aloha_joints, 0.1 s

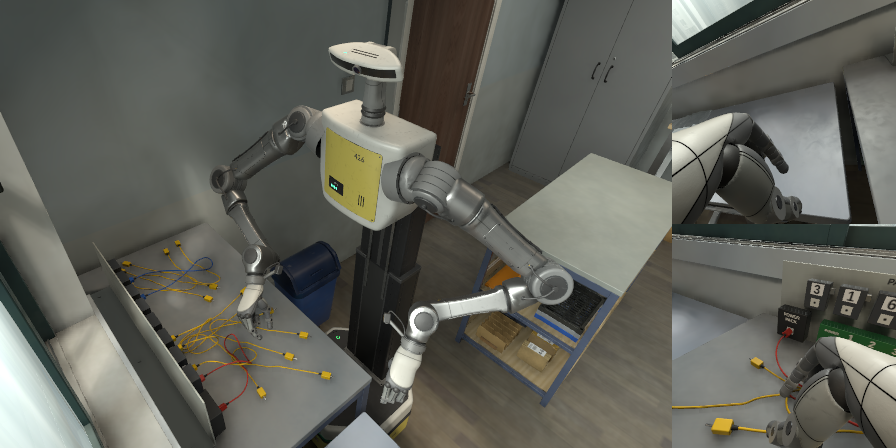R joints 29 45 -87 112 -13 -38 109, 424 -29 87, -12 48 -87, 97 24 0, 18, tips 15 27 134, 16 75 135, 7 46 80, -11 44 71. L joints -34 53 -30 132 -18 -57 92, 301 369 117, 9 -15 -98, -86 -50 0, 18, tips 15 -27 135, 16 -75 136, 7 -47 80, -11 -43 72. Torso joints 916. Base. Camera 845 701 1146, -55 -57 -61, -74 67 4
[-0.599, 0.927, -0.521, 2.300, -0.313, -0.998, 1.609, 0.17, 0.015, -0.027, 0.135, 0.016, -0.075, 0.136, 0.007, -0.047, 0.080, -0.011, -0.043, 0.072, 0.503, 0.788, -1.523, 1.955, -0.234, -0.671, 1.911, 0.17, 0.015, 0.027, 0.134, 0.016, 0.075, 0.135, 0.007, 0.046, 0.080, -0.011, 0.044, 0.071, 0.916, 0.000, 0.000, 0.000]

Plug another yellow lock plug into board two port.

[-0.599, 0.927, -0.521, 2.299, -0.313, -0.997, 1.609, 0.17, 0.015, -0.027, 0.135, 0.016, -0.074, 0.136, 0.006, -0.047, 0.081, -0.011, -0.043, 0.072, 0.593, 0.708, -1.615, 1.912, -0.176, -0.614, 1.838, 0.17, 0.015, 0.027, 0.134, 0.016, 0.074, 0.135, 0.007, 0.047, 0.080, -0.011, 0.044, 0.071, 0.916, 0.000, 0.000, 0.000]
